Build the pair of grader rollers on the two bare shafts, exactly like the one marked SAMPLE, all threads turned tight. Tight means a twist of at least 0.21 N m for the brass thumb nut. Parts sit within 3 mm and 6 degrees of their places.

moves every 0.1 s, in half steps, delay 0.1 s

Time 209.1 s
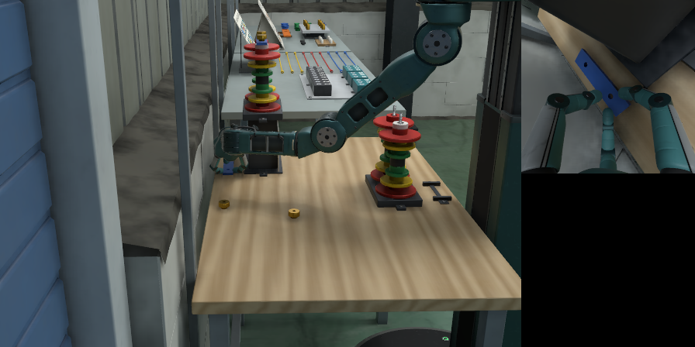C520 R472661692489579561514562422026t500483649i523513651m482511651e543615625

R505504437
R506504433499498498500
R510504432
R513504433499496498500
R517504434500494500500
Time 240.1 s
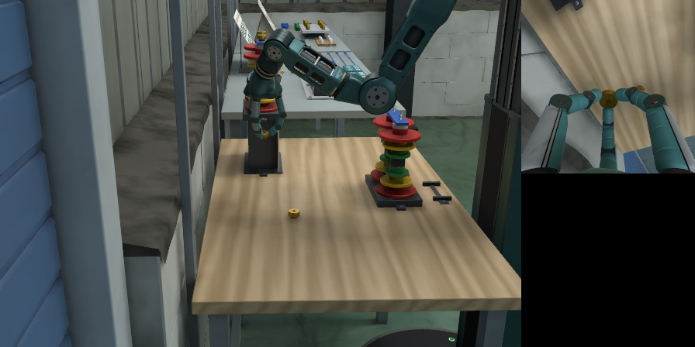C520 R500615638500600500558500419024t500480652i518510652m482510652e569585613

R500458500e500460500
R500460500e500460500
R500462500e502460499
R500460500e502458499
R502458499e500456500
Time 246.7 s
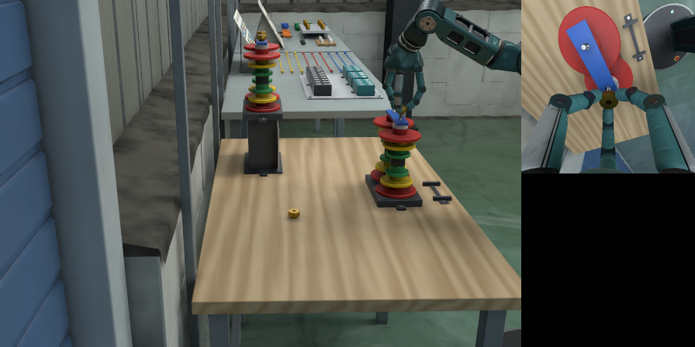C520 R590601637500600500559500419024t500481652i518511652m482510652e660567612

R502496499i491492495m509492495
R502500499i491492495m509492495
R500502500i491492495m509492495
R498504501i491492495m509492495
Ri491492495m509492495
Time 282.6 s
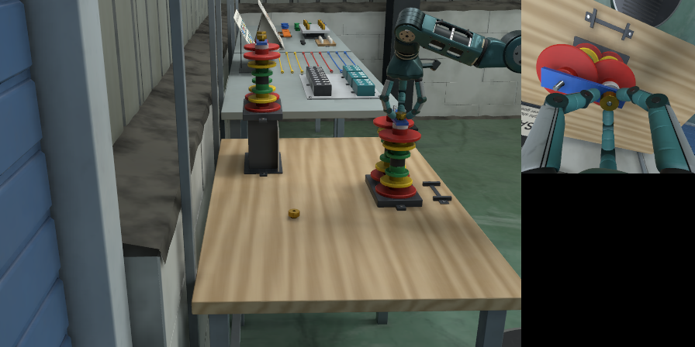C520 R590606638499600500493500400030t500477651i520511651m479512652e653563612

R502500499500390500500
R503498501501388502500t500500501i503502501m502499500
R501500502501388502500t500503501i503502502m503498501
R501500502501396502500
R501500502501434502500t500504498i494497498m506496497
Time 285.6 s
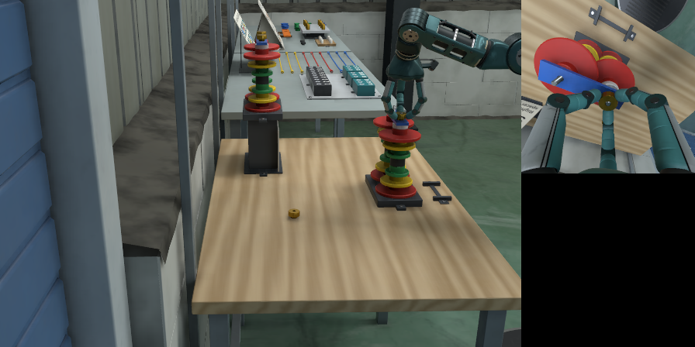C520 R590606638498600500483499401027t500479651i519511651m480512652e652563612

R500500500499458498500
R500502500500414500500
R502500499503392501500
R502500499501388502500t500500501i503501501m499501500
R503500501501388502500t500502502m499501501
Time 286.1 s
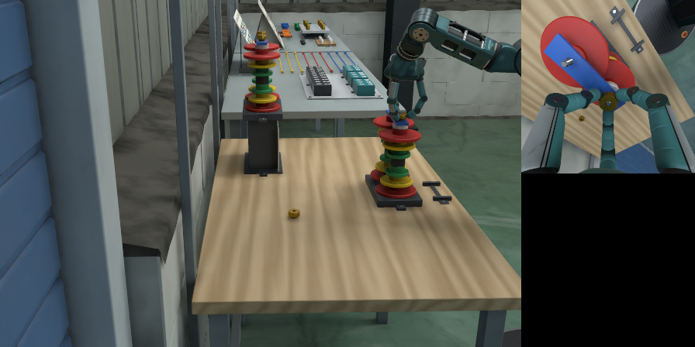C520 R591606638500600499551499414029t500478651i519511651m479512652e662568612

R501500502501396504500
R498500501501432504500t500501499i498499499m503498499
Rt500508496i489493496m512493495
Rt500513493i482489491m519489490
Rt500507497i491495496m511494495
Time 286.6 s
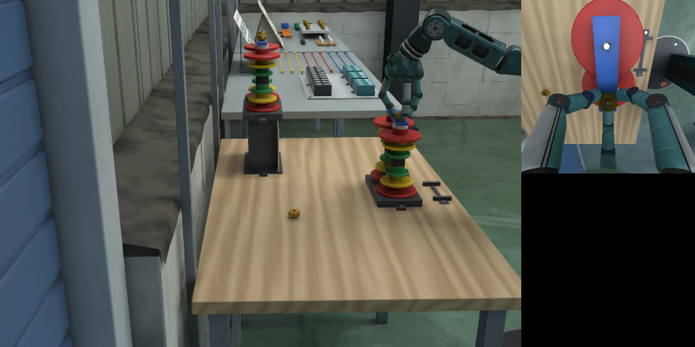C520 R590606638499600500586501449024t500480651i517510650m481511652e667569614

Rt500508496i491495496m512493494
Rt500509496
R502498499
Ri490494495
Rm512492494
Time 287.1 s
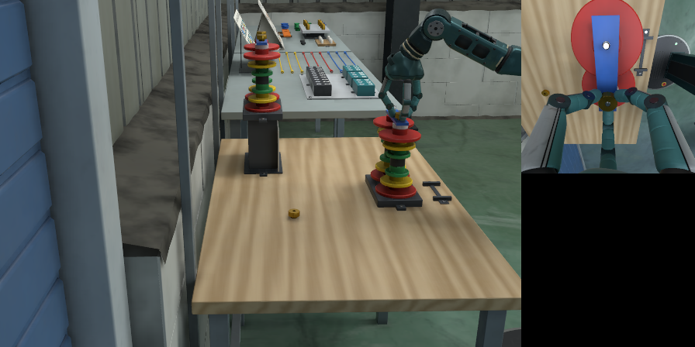C520 R590606638499600500586501449024t500480651i517510650m481511651e667569613

hold
Rm512492494
Ri490494495m513492493
R502498499500514500500t500515492i483490490m520488488
R502498499500540500500t500511494i487492493m515490491
R502498499499560498500t500513494i486491492m517489491
R502498499499566498500t500511495i488492493m515490492
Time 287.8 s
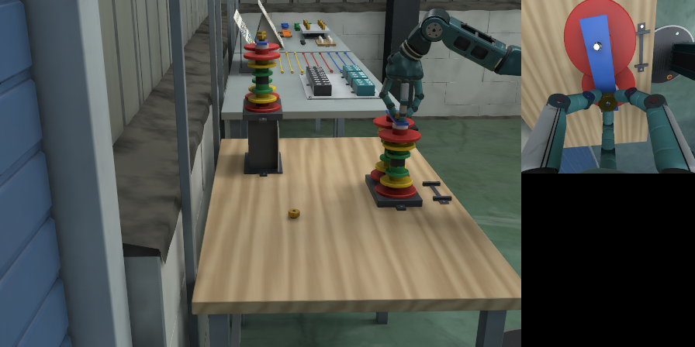C520 R590606638499600499571500429023t500480651i516509650m481511651e665569613

R500498500500566500500i488492493m515490492
R500498500500566500500i488492493m515490492
R501496502500566500500t500512494i486491492m517489490
R501498502500568500500t500515493i484490490m519487488
R501498502500558500500t500516492i482488489m522486487
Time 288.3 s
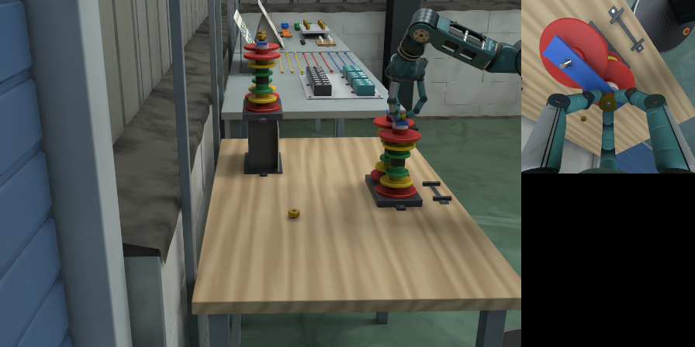C520 R591606638499600500518500402023t500480651i516509650m481511651e658566612

R501496502499540498500t500517491i480488487m523485485
R501500502500498500500i480488488m522485486
Ri480488488m522485486
R503498501t500516492i480487487m522485486
Ri480487487m522485486
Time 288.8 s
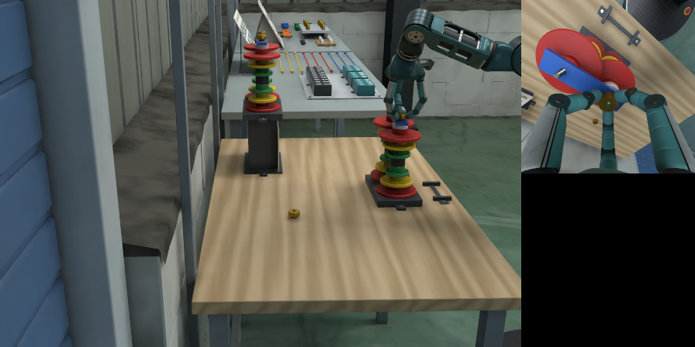C520 R591606638498600500509500400023t500481651i516509650m481511651e656565612

Ri480487487m522485486
Rt500515493i482488489m520486488
R501498502t500507497i491495495m510493495
Rt500499500i500500501m500500501
R501496502500476500500t500499500i501500500m499500500
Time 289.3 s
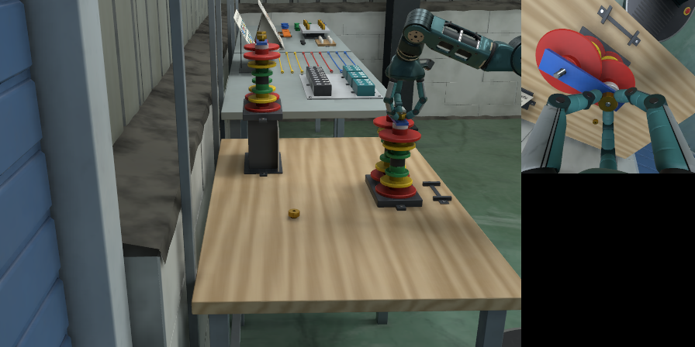C520 R591606638498600500509500400025t500480651i517510650m481511652e656565612

R501498502500442500500t500499500i501500500
R501500502501420502500m500500499
R500500500503414501500t500498501i503502501m499500500
R502500499503412501500t500502502i503502502
R502500499501414502500t500499501i501500501m501499500
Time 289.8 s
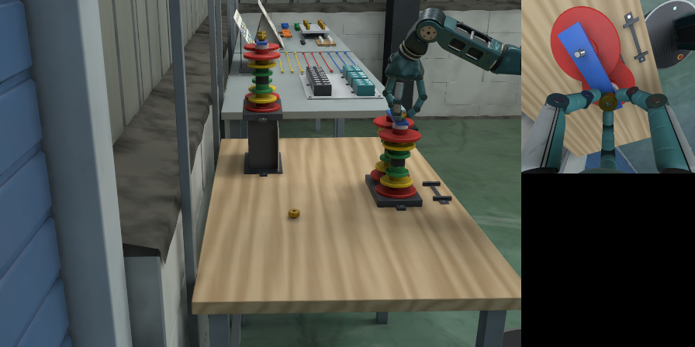C520 R591606638499600500569501428030t500478652i520512652m478512652e665569612

R500500500501440502500t500508496i489493495m512493495
R500500500500474500500t500516491i478488488m522487488
R500500500500494500500t500520489i476486485m525485484
Rt500516492i483490490m522487487
Rt500518491i481489488m524486485
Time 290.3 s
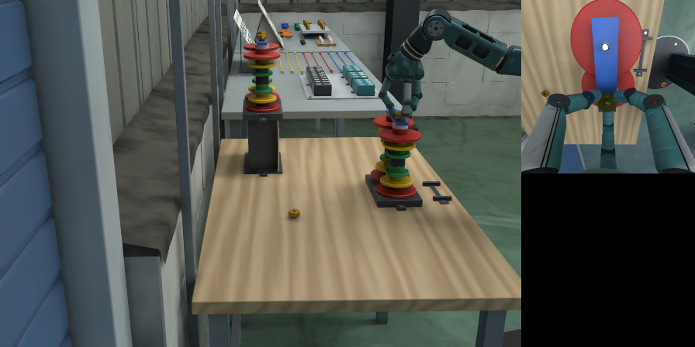C520 R591606638499600500586501449023t500480651i515509650m481511651e667570613

R499498498500520500500
R499498498498546501500m524485485
R499498498498562501500t500515493i484491491m521487488
R497498499500566500500t500517491i482489489m524485486
R498498501500556500500t500518491
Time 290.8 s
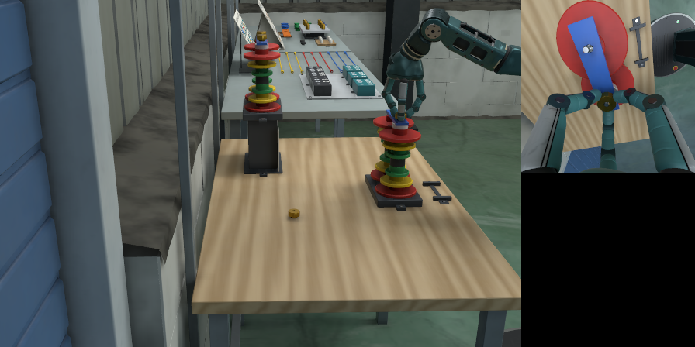C520 R591606638498600499560501420023t500480651i515509650m481511651e664568612

R498498501500538500500i481489488m523485486
R501498502499528498500i480488487m522486486
R501500502500494500500
Rm522486486
Rm522486486
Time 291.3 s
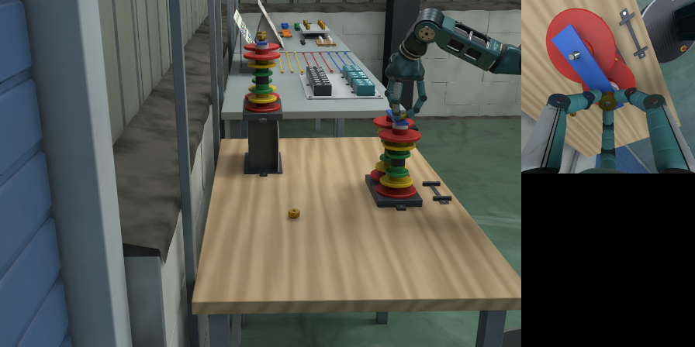C520 R591606638498600499551501414023t500480651i516509650m482511651e663568612

R501500502500502500500m522486486
Rm522486486
R501500502500508500500m522485486
R501500502500528500500i479487487m522485486
R501500502498550501500i479487487m522485486
R501500502498560501500i480487487m522485486
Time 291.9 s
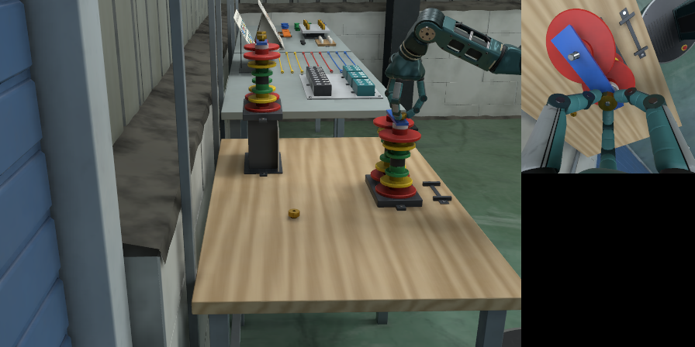C520 R591606638498600499540500408023t500480651i516509650m481511651e660567612

R500500500499556498500t500512495i485491492m517489491
R496498501500536500500t500503499i497498499m507496498
R495500504500516500500t500499500i502501501m501499500
Ri502501500m500500499
Rt500498500i501501500m499500500
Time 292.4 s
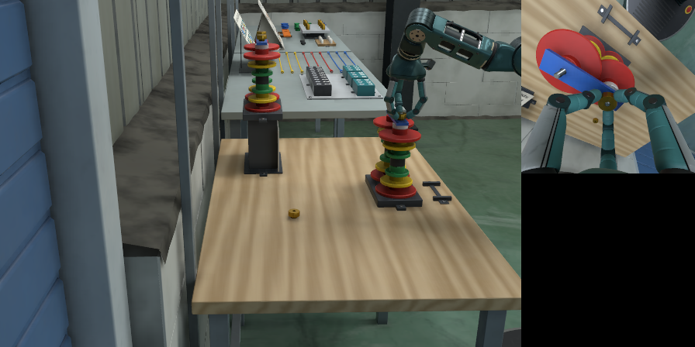C520 R591606638497600499508500400026t500479651i518510651m480512652e657565612

R501500502t500497500i501501499m499501499
Rt500494500i505503500m496502500
R500500500t500494500i507504500m494503500
Rt500495501i507504502m495503501
Rt500497501i504502501m498501501
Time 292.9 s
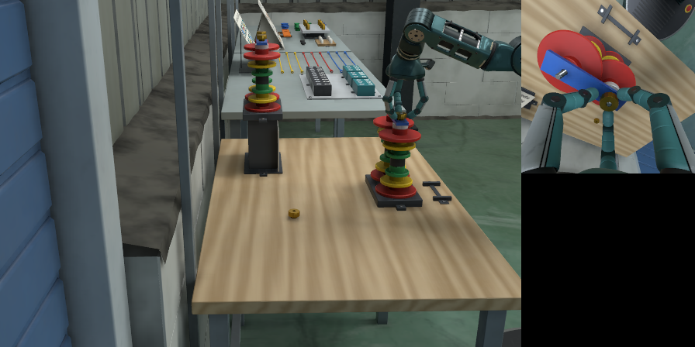C520 R591606638497600499508500400039t500473651i523513651m475514652e656565612

Rt500498501
R500494500
R500478500501500496500t500499500
R500462500
R499456498501500497500
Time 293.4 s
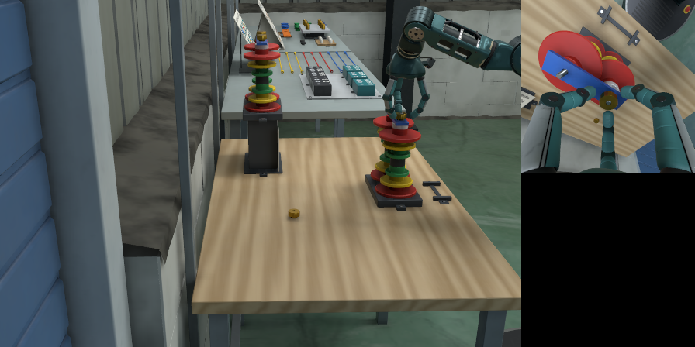C520 R591603638499600500508500400043t500470652i526515652m474515653e655564612

R499464498
R500478500
hold
hold
hold
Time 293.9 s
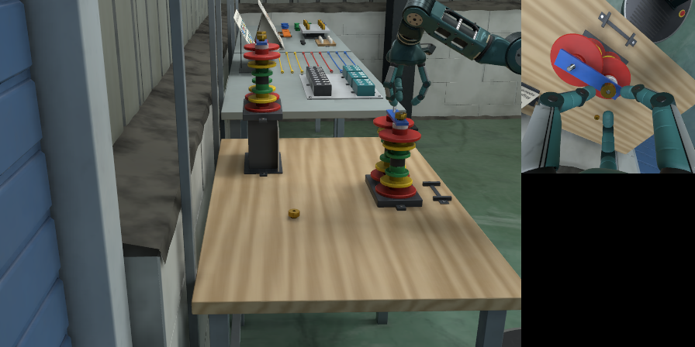C520 R591596638500600500508500400043t500470652i526515652m474515653e653563612

hold
hold
R497502499
hold
R498500501
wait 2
B501500500
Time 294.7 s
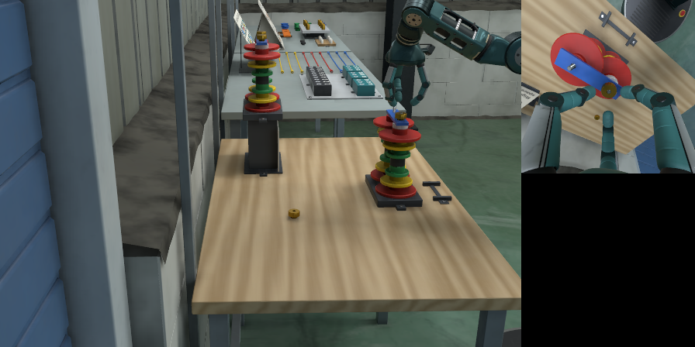C520 R590597638500600500508500400043t500470652i526515652m474515653e653563612

B507500502
B519500506
B532500510
B543501513
B552501516
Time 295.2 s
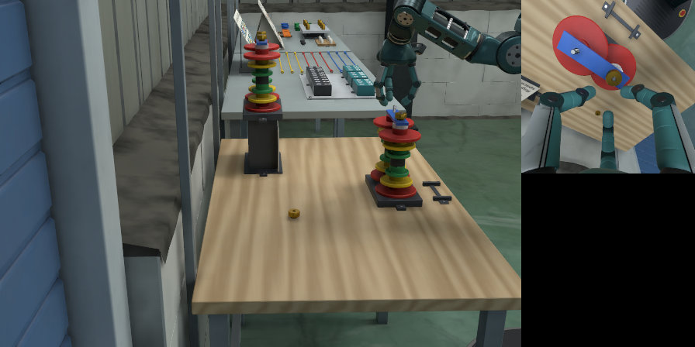C520 R578596635499600500511500401043t500470652i526515652m474515653e641563610

B559501517
B564501517
B565501519
B565501519
B561501518
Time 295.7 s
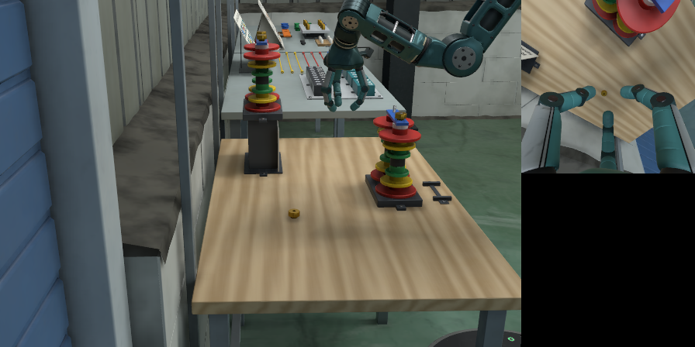C520 R543597624500600500517500402043t500470652i526515652m474515653e607563604

B556501517
B548501514
B537501511
B525500506
B512500502
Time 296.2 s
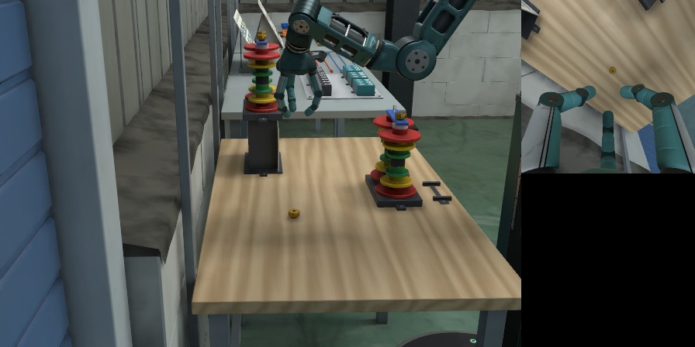C520 R518597615500600500522500402043t500470652i526515652m474515653e584563599

hold
hold
hold
hold
hold
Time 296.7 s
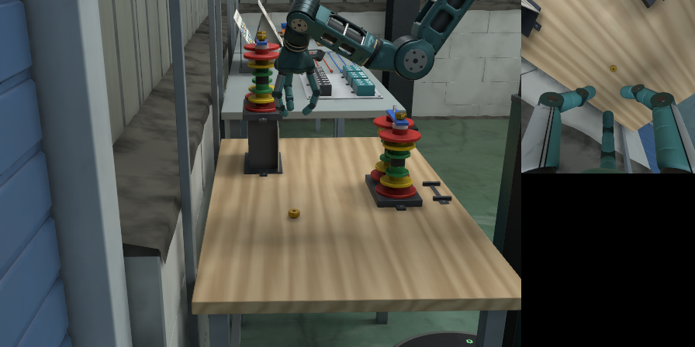C520 R519596616499600500522500402043t500470652i526515652m474515653e584563598

hold
hold
hold
hold
hold
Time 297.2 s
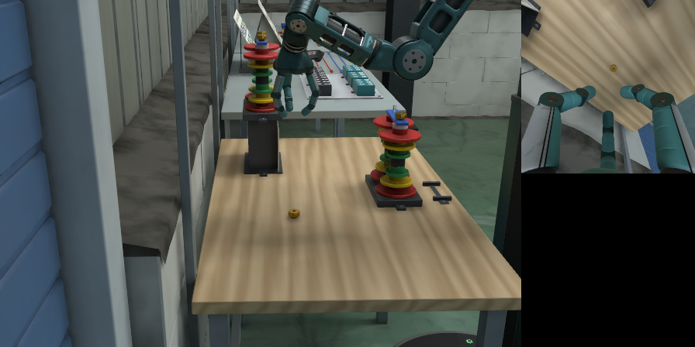C520 R519597615500600500522500402043t500470652i526515652m474515653e584563598

R501512484500490500500
R503530469500478500500
R505560467500468500500
R504588475500462500500
R504608485500462500500
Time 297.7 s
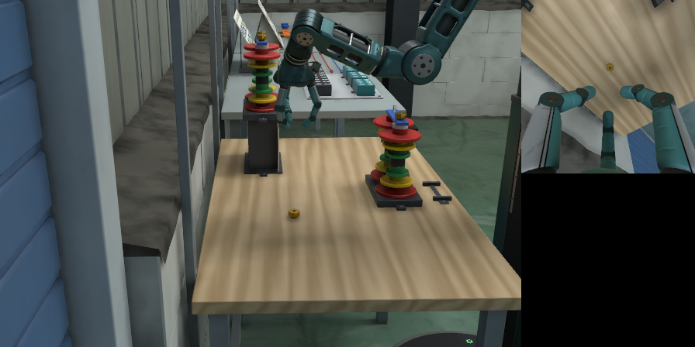C520 R519608609500600500542500409043t500470652i526515652m474515653e590567597

R501614494500464500500
R500614500500464502500
R498616502498464502500
R500614500498464502500
R500606500500466502500
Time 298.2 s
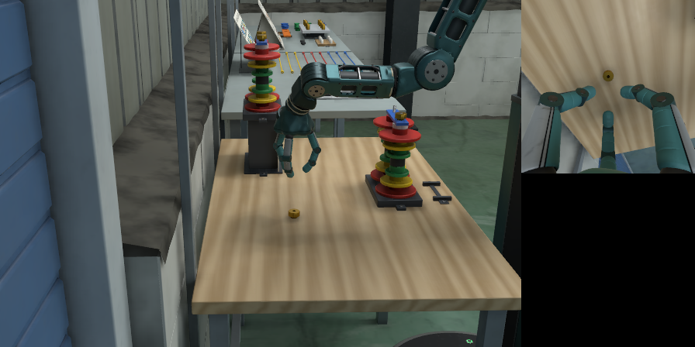C520 R519639609501600500570500428043t500470652i526515652m474515653e596569598

R500584500500474502500
R500558502500482502500
R500530502
hold
R500500500
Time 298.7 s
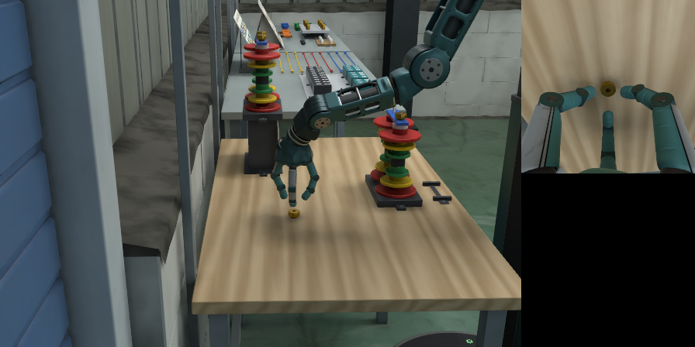C520 R519652609500600500579500439043t500470652i526515652m474515653e593568598

hold
R500502500
R500510500
R500520500t500502500i499499500m502499500
R500530500500498500500t500503499i497498499m504498498
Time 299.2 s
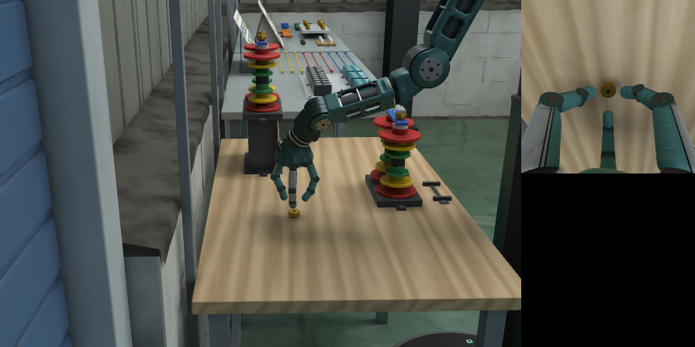C520 R519654609500600500579500439043t500470652i526515652m474515653e592568598

R498534500t500502500i499500500m502499500
R500534500t500504500i497498500m504498500
R500530500i498499501
R500518500t500504500i497498500m504498500
R500506500t500504500i497498500m504498500
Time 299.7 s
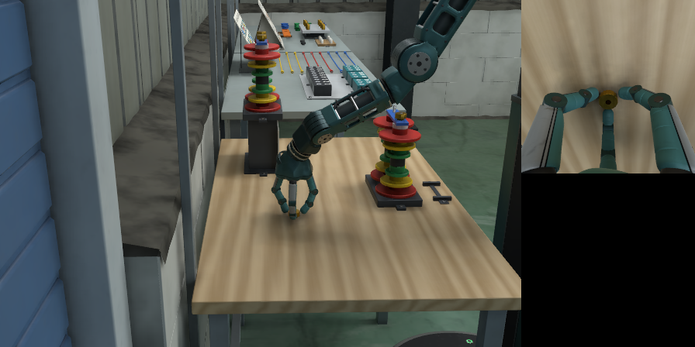C520 R519662609500600500580500440033t500475652i522513652m479512652e586564598

Rt500504500i496498500m504498500
Rt500504500m504498500
Rt500504500i496498500m501499500
Rt500501500i499500500
Rt500503499i496498498m505497498
R500496500t500506497i492495496m510494496
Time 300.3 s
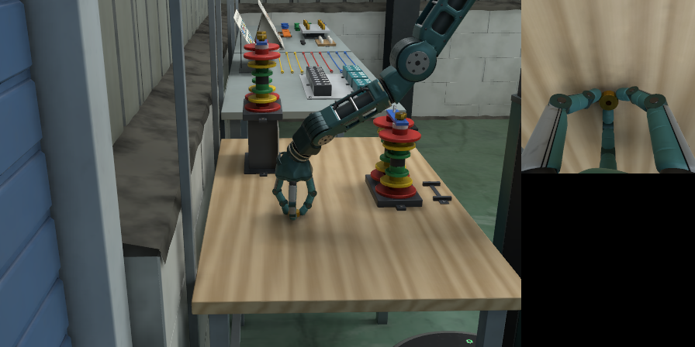C520 R519662609500600500580500440026t500479653i519511652m481511653e585564598

R500468500m509495496
R498436500i493496497
R502404500
R502384500t500506497i491495496m509495495
R500374498t500507497i490494496m510494495
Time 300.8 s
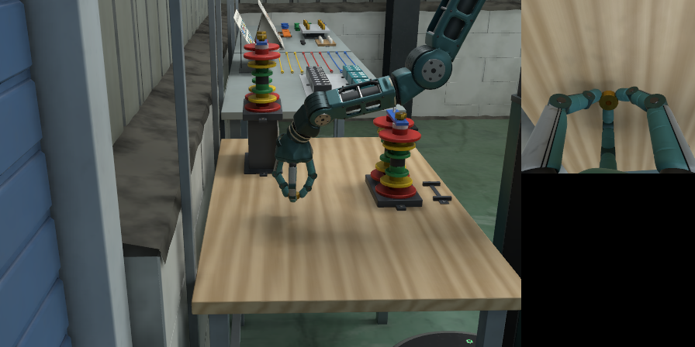C520 R519643609499600501580501439024t500480652i519511652m483510652e597569598

R495370497t500508497i490494495
R489368496
R485370492500498498500
R471376484500496498500
R458386480500494498500
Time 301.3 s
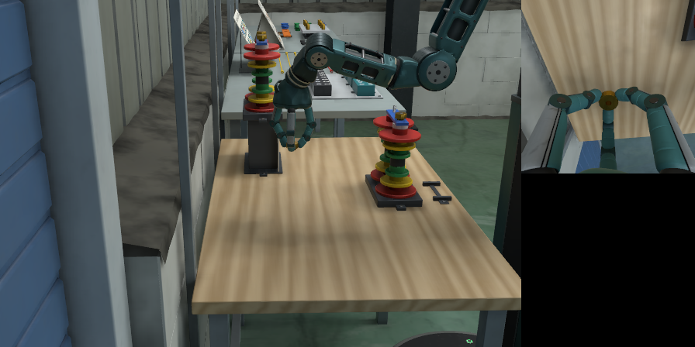C520 R516610607499600500581501441024t500480652i518511652m483510652e594568598

R450418478500494500500
R449454476500494500500
R467482483500496498500
R487494494
hold
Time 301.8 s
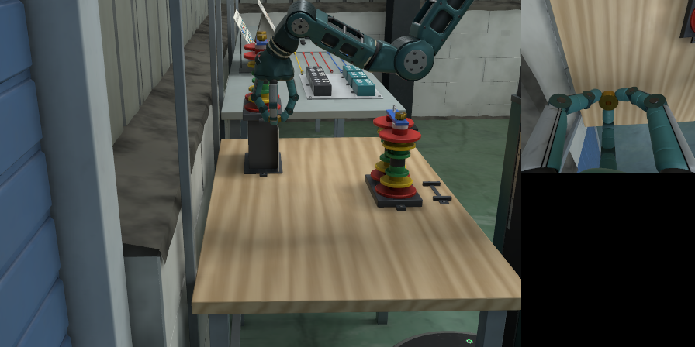C520 R506598602500600500583500444024t500480652i518511652m483510652e583563596

hold
hold
hold
B494500495
B484500485
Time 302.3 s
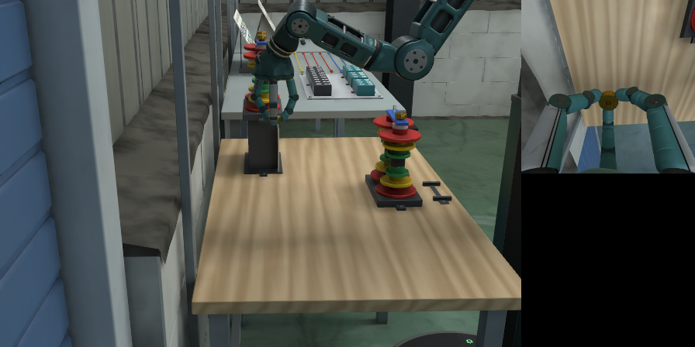C520 R507598603500600500583500444024t500480652i518511652m483510652e584563596

B471501472
R509492505 B460501461
B449502452
B442503445
R504498501 B437504440
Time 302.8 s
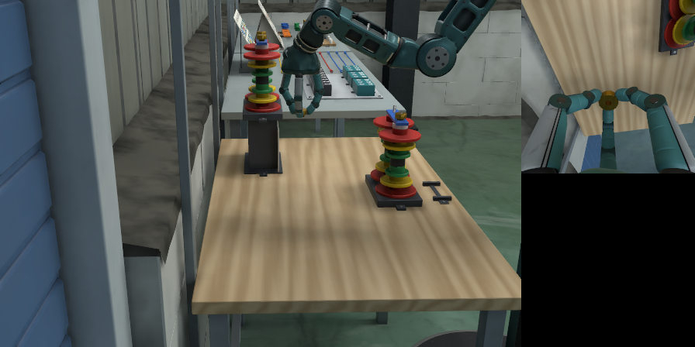C520 R531598626500600500573500432024t500480652i518511652m483510652e606563607

B435504439
B435504440
B438503443
B443503447
B450502453
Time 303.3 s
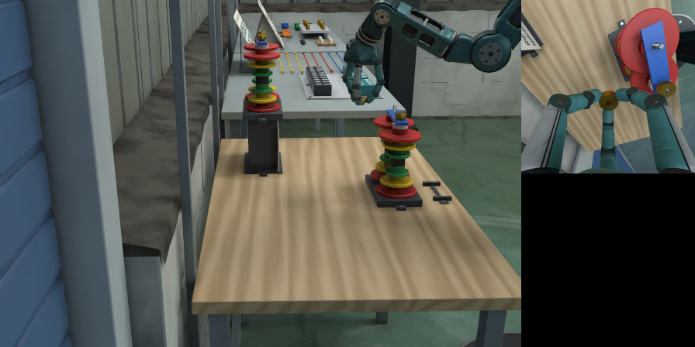C520 R573598651500600500557500418024t500480652i518511652m483510652e641563617

B459502462
B471501474
R493502497 B484501486
R490504497
hold
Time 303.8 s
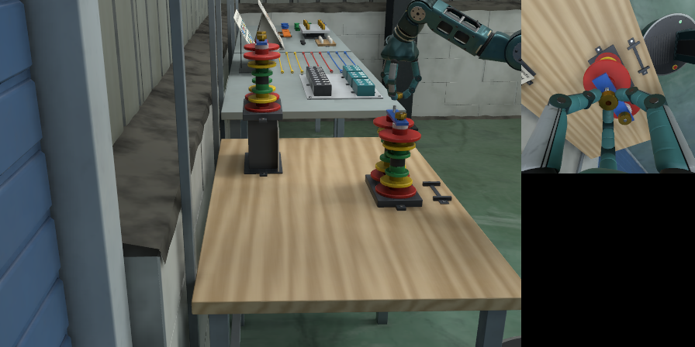C520 R591597657500600500550500413024t500480652i518511652m483510652e656563618

hold
hold
hold
hold
hold
